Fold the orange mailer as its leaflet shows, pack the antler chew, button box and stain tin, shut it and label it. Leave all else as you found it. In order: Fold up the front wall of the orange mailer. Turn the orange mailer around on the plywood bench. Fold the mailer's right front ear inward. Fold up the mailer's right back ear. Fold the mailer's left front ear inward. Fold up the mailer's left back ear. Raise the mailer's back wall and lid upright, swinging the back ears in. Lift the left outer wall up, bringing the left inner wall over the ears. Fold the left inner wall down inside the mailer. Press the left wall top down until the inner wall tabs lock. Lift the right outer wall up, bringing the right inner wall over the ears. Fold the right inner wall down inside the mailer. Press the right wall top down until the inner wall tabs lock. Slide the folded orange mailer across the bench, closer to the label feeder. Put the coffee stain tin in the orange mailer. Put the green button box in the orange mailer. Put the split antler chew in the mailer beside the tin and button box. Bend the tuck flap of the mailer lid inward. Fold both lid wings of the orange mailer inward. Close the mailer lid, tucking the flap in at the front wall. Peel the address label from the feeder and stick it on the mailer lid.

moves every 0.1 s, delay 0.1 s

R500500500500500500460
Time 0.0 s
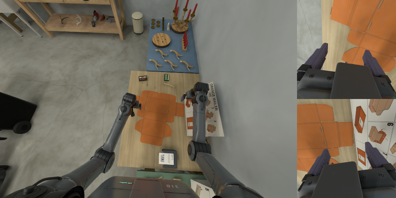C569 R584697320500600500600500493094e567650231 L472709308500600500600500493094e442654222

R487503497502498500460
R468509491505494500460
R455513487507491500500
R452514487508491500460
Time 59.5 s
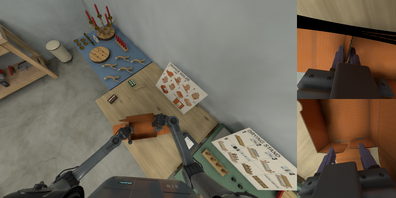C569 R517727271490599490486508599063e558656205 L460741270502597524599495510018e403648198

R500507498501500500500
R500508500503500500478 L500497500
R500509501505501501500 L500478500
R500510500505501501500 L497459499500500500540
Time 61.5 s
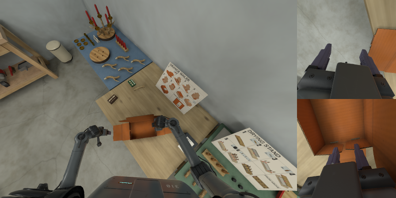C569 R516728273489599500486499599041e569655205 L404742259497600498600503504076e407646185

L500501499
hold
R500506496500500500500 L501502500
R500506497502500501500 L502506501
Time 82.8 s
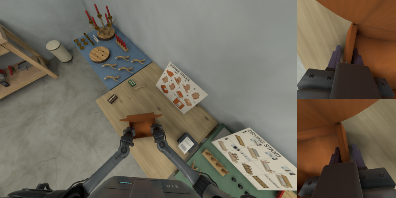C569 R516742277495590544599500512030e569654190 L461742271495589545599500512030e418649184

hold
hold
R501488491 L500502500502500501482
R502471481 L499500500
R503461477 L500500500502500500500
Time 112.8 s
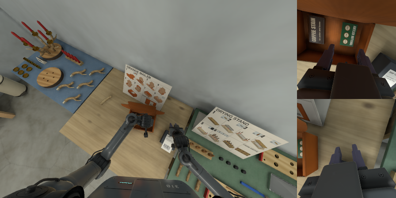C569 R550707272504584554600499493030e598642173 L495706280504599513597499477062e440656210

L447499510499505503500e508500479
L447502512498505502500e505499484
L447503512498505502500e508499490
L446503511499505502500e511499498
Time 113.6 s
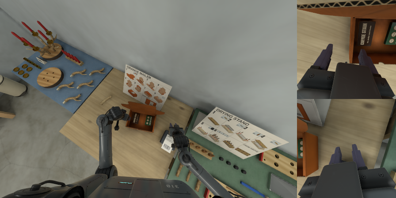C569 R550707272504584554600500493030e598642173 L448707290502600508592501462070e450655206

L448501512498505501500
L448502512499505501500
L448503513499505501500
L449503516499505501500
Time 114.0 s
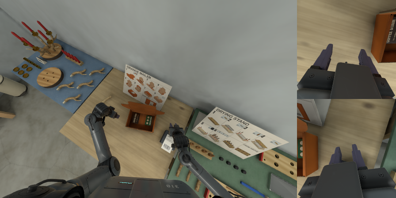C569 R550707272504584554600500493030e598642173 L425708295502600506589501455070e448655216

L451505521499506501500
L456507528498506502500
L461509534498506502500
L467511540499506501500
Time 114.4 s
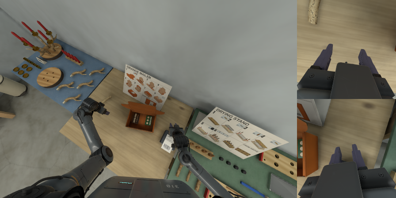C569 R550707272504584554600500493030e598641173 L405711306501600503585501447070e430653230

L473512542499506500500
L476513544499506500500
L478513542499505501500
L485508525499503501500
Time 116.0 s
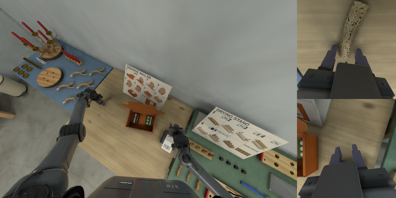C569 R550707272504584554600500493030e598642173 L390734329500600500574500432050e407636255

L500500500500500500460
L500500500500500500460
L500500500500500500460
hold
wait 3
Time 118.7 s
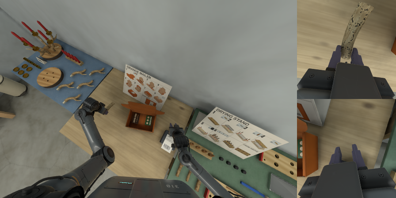C569 R550707272504584554600500493030e598642173 L416709297500600500590500457029e446655219

L548500482500494500500
L549500484500494500500
L549500484500494499500
L549500484500494499500
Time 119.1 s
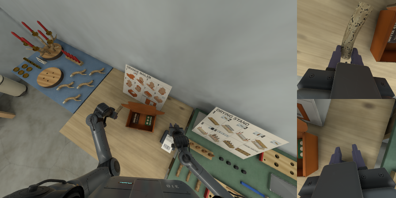C569 R550707272504584554600500493030e598642173 L437708289499600500594501466029e451654206

L549500484500494499500
L549500484500494499500e498499484
L549500485500494499500
L548500485500494500500
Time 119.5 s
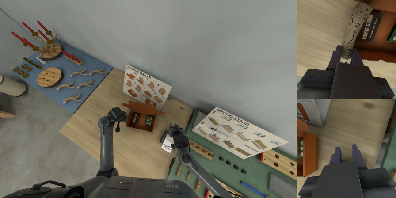C569 R550707272504584554600500493030e598642173 L459708281500600500597500475029e449654198

L549500483500494500500
L548502484500494499500
L539513488500495499500
L527523492500497499500
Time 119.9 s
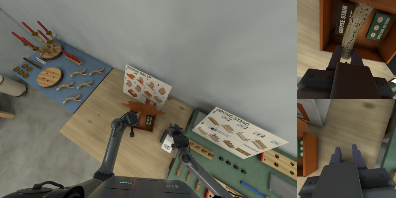C569 R550707272504584554600500493030e598642173 L480709274500600500599500484029e442655199

L512518496
hold
L500500500500499500500
hold
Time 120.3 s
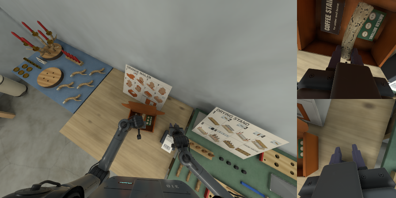C569 R550707272504584554600500493030e598642173 L485715272500600500599500486029e437655202

L500500501500500500500
L500503501
L500516502500496500500
L499530502500493500500
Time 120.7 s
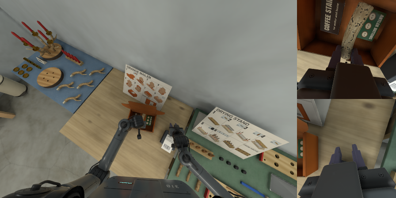C569 R550707272504584554600500493030e598642173 L485717272500600500599500487029e435655204

L498533502500495500500
L499529501
L500521500e486498517
L500513500500500499510
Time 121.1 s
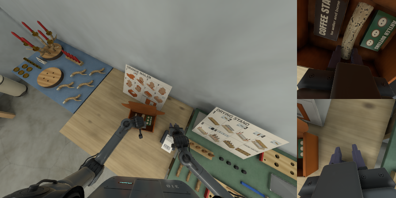C569 R550707272504584554600500493030e598642173 L485730272499600500600501493029e426655213

L499506500500500500508
hold
hold
hold
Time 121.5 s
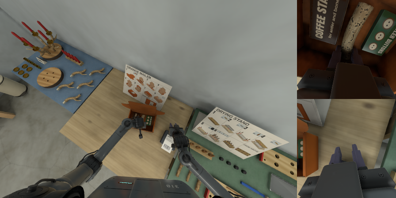C569 R550707272504584554600500493030e598642173 L485733273499600500600500493029e426655214

hold
hold
hold
L501480501
L501460501
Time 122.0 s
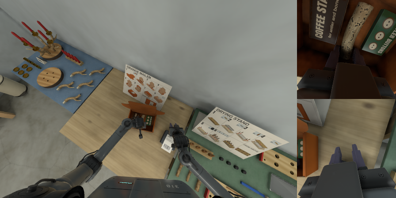C569 R550707272504584554600500493030e598642173 L484732272499600500600501493037e427655212

L501454500
L497457500501500500500
L485465503508500500500
L475475505515500500500
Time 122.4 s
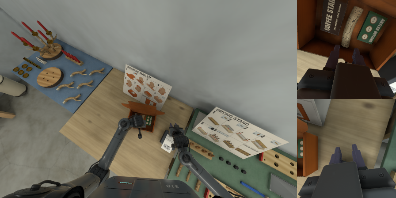C569 R550707272504584554600499493030e598642173 L484712273501600502600499494037e436655200

L473486505516500500500
L479495505513500499500
L484499506512500499500
L484499505511501499500
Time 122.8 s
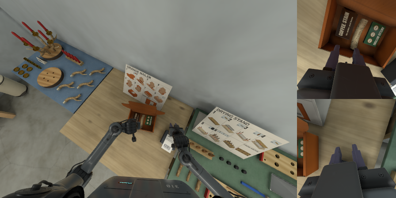C569 R550707272504584554600500493030e598642173 L474707275501597524600500494037e403648211

L481500503511501499500e436457548
L482501502510500499500
L483501502509500499500
L485500502509500498500e478465537
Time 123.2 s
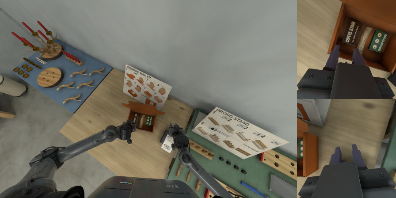C569 R550707272504584554600500493030e598642173 L466707277502592540600501493037e381630232

L483500502510500499500e487474528
L482500501510500500500e495484521
L486500501507500500500
L493500501504500500500
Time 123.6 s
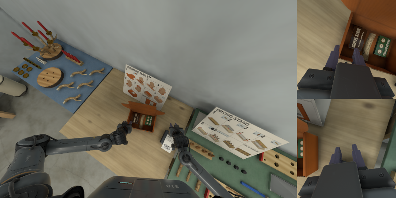C569 R550707272504584554600500493030e598642173 L459707278504585553600500493037e377622241

hold
hold
hold
hold
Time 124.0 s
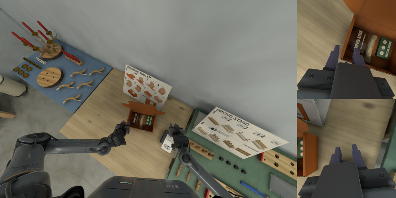C569 R550707272504584554600500493030e598642173 L458707278504584555600500493037e378622241

B499501500
B492504496
B479510488
B466518480
B457523475
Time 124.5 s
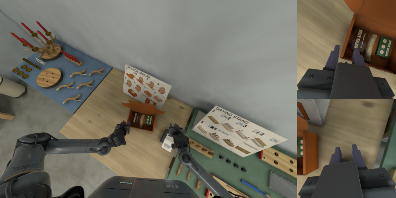C569 R550707273504584554600499493030e596642170 L458707279504584555600500493037e377622240

B454525472
B455524473
B462520477
B473514484
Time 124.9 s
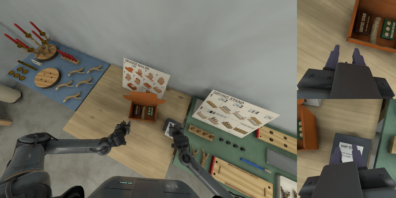C569 R550707272504584554600500493030e597641171 L458707278504584554600500493037e377622241

B487507492
hold
hold
hold
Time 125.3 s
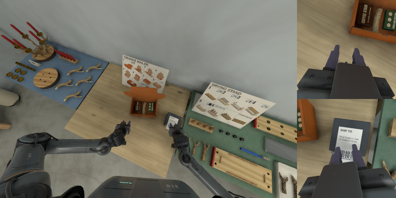C569 R550707272504584554600500493030e598642173 L458707278504584555600500493037e378622241

hold
hold
hold
hold
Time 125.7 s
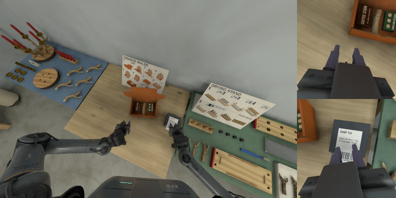C569 R550707272504584554600500493030e598642173 L458707278504584554600500493037e378622241

Re510498509
Re522495521
Re527492528
Re526491530
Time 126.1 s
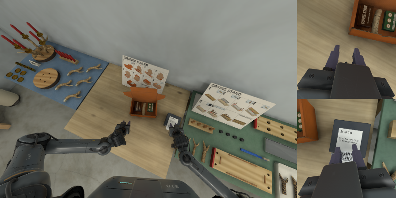C569 R550707272504584554600499493030e606640181 L458707278504584554600500493037e378622241

Re523491530
Re521490529
Re518489529
Re516489528
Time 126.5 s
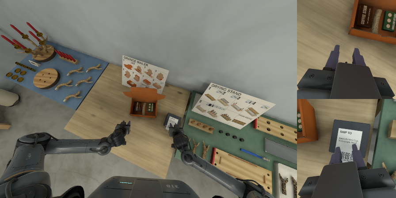C569 R550707272505584554600499493030e615635194 L458707278504584554600500493037e378622241

R499500500e514490528
Re512489527
Re510489526
Re509489526
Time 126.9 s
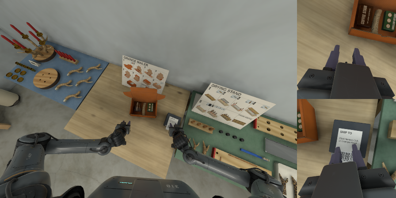C569 R550707272505584554600499492030e620631206 L458707278504584555600500493037e378622241

Re508489525
Re506488525
Re505488525
Re504488524
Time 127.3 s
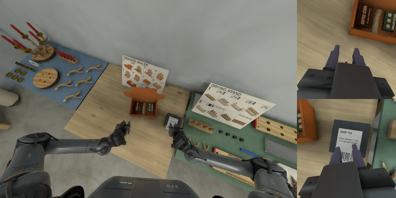C569 R550707272504584554600500493030e623626217 L458707278504584555600500493037e378622241

Re503488523
R498497503499497500506e505486519 L499498504499503500500
R493490510498491500500e510485508 L497494512498510500500e484488488
R490484516496486500500e511487498 L494491517497514500500
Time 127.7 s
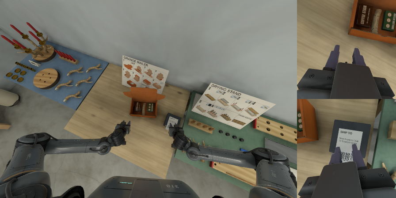C569 R549706274503584554600499496030e626620225 L458706280506584554599500489037e375619239

R490482516495484500500 L491490517496516501500
R491481517496483500500 L491488520496518501500
R488477521496479500500 L490487524495521500500
R486474525496476500500 L487486526495524499500
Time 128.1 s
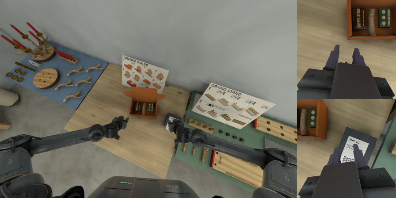C569 R545697281490587548598500521036e628616226 L455701288518587546593500464037e368609240

R484470529496473501500 L485483530496528498500
R482467531497470502500 L485481533497532497500
R482464533498468503500 L484479536498533496500
R482463533500467504500e493481531 L484478536500533495500
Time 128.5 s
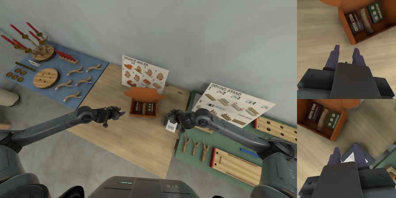C569 R538683295470588535580503560036e626611238 L448693302538588529568495427037e365599244

R481462533502467506500 L485478536502533493500
R481462532503468507500 L487479536503533491500
R481464534504470508500 L492481538504530490500
R481467536505472509500 L499485541504526491500
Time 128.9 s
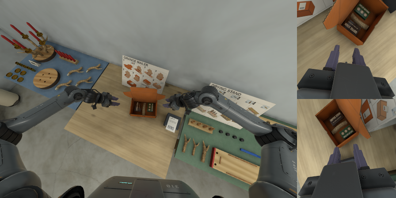C569 R530667309449584518541506591036e621604251 L442684319557582508524493403037e371597255

R480474540505477508500 L507492543504522491500
R480482544505484506500 L513497543504518492500
R485491531503491503500 L509499530503512495500e540493538
R495497512501497501500 L503499513
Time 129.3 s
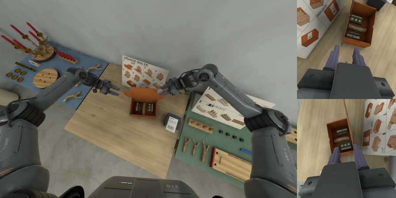C569 R521657327436577506511501599036e609600265 L446680337568573493492498400037e390596275

hold
L499502498
R500500501
L499500501501500500500
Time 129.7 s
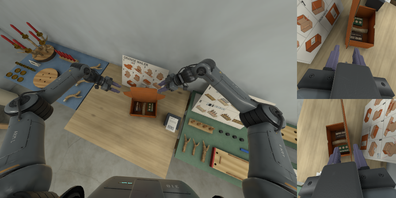C569 R521656328436577505510501600036e609600265 L446680338568573492490498400037e390596275

hold
R500501501 L500500500
hold
hold
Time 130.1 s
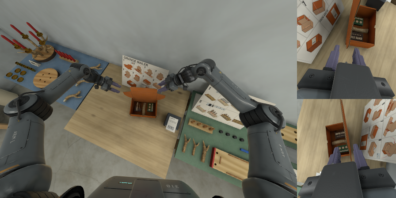C569 R521657329436577505510501600036e608600265 L446680338568573493490499400037e390596275

hold
R487516501
R473532502
R466538501
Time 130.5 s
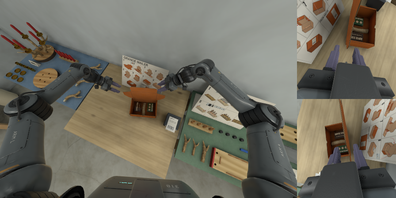C569 R517661329436577505510501600036e603603267 L446680339568573493490499400037e390596275

R470536502500500500464
R482522502
hold
R501500500
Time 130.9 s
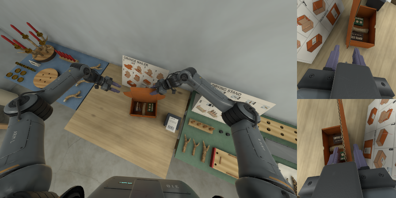C569 R506673330436576505510501600036e596608269 L445680338568573493490499400037e390596275

hold
hold
hold
hold
